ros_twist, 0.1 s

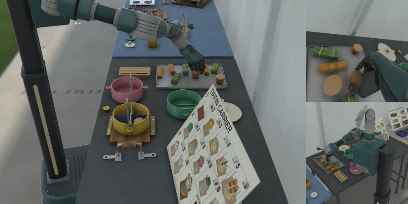R 649 -131 42, 15 7 -99, 55 -83 2, 22, tips 15 20 124, 15 72 125, 6 43 73, -10 40 65, -21 39 59. Base. Camera 110 -1469 867, 19 79 -58, 97 -24 -1

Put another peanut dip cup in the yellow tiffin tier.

twist: {linear: {x: 0.000, y: 0.000, z: 0.069}, angular: {x: 0.00, y: 0.00, z: 0.00}}
gripper: {position: 0.007}
thumb: {thumb_x: 0.000, thumb_y: 0.000, thumb_z: 0.000}
index: {index_x: 0.000, index_y: 0.000, index_z: 0.000}
middle: {middle_x: 0.000, middle_y: 0.000, middle_z: -0.010}
ring: {ring_x: 0.000, ring_y: 0.000, ring_z: -0.010}
little: {little_x: 0.000, little_y: 0.000, little_z: 0.000}
cmd_vel: {linear: {x: 0.000, y: 0.000}, angular: {z: 0.00}}
